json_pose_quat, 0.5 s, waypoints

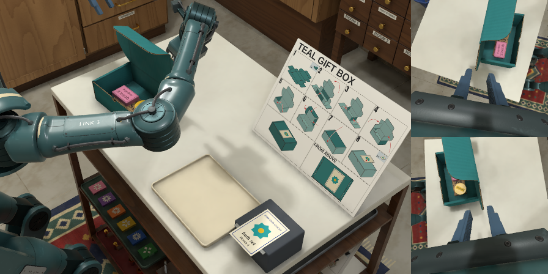R 559 -203 240, 14 47 -87, 99 -3 15, 30. L 566 143 242, 13 -48 -87, -99 2 -16, 30. Base. Camera -211 -1088 1108, 49 52 -70, 72 -70 -1
{"right": {"position": [0.559, -0.203, 0.240], "rotation": [0.119, -0.680, -0.687, -0.226], "gripper": 0.030}, "left": {"position": [0.566, 0.143, 0.242], "rotation": [0.120, 0.661, -0.705, 0.225], "gripper": 0.030}, "base": [0.000, 0.000, 0.000]}

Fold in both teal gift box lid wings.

{"right": {"position": [0.567, -0.187, 0.196], "rotation": [0.111, -0.682, -0.686, -0.226]}, "left": {"position": [0.575, 0.119, 0.195]}}
